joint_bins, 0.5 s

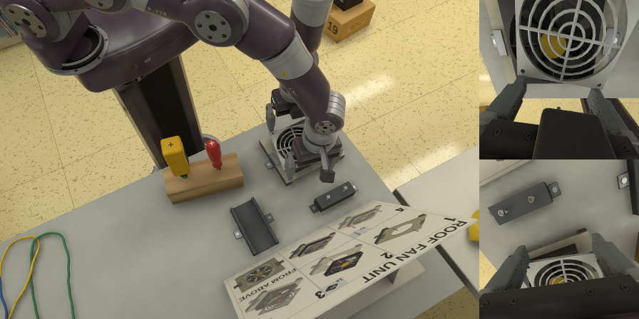R joints -32 65 26 54 -3 35 -117, 473 68 78, 1 -2 -100, -47 -88 1, 94. L joints -11 45 38 100 8 -3 -25, 344 138 72, -1 1 -100, -47 -88 0, 94. Torso joints 911. Base. Camera 642 -281 821, -36 29 -88, 69 72 -5

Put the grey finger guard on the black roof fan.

116 144 115 111 130 142 102 254 136 125 133 133 126 122 158 255 128 128 128 128
